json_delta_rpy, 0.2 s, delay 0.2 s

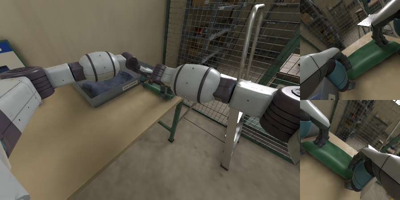R 822 232 835, 8 -1 -100, 98 -17 8, 46, tips 21 25 153, 30 91 154, 6 91 154. L 870 408 834, 6 -2 -100, -95 31 -6, 46, tips 21 -25 153, 30 -91 154, 6 -91 154. Base. Head 29 41. Camera 231 40 1320, 66 36 -66, 48 -88 0

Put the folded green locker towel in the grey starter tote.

{"right": {"position": {"x": 0.9, "y": 0.3, "z": -3.3}}, "left": {"position": {"x": -0.1, "y": 0.0, "z": -3.3}, "grip": 0.38}}
